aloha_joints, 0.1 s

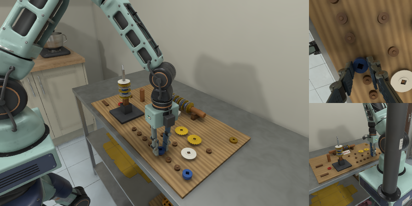R joints -3 35 -36 118 34 37 39, 408 -189 43, 0 0 -100, 100 -9 0, 30. Torso joints 394. Base. Camera 92 -548 510, 54 68 -50, 79 -62 1
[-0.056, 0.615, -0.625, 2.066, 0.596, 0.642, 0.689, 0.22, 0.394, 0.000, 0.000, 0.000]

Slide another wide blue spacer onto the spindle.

[-0.070, 0.600, -0.639, 2.067, 0.582, 0.656, 0.703, 0.15, 0.394, 0.000, 0.000, 0.000]
